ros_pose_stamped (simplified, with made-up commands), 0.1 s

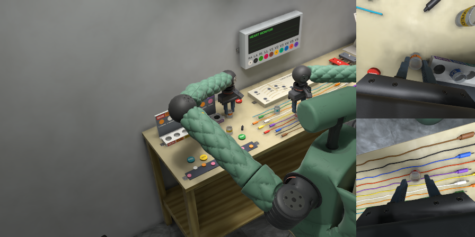R 444 -429 66, 0 0 -100, 27 96 0, 45. L 736 -222 41, -1 0 -100, 26 96 0, 31. Base. Camera -366 1003 1279, 63 -49 -61, -68 -72 -12
right_pose: {position: {x: 0.4436, y: -0.4291, z: 0.0659}, orientation: {x: -0.134, y: -0.991, z: 0.000, w: 0.002}}
right_gripper: {position: 0.0453}
left_pose: {position: {x: 0.7362, y: -0.2222, z: 0.0411}, orientation: {x: -0.134, y: -0.991, z: -0.001, w: 0.003}}
left_gripper: {position: 0.0314}
base: {forward: 0.0000, left: 0.0000, turn_left: 0.000}

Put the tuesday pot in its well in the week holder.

right_pose: {position: {x: 0.4435, y: -0.4292, z: 0.0660}, orientation: {x: -0.134, y: -0.991, z: 0.000, w: 0.001}}
left_pose: {position: {x: 0.7384, y: -0.2163, z: 0.0651}, orientation: {x: -0.134, y: -0.991, z: -0.002, w: 0.003}}
left_gripper: {position: 0.0264}
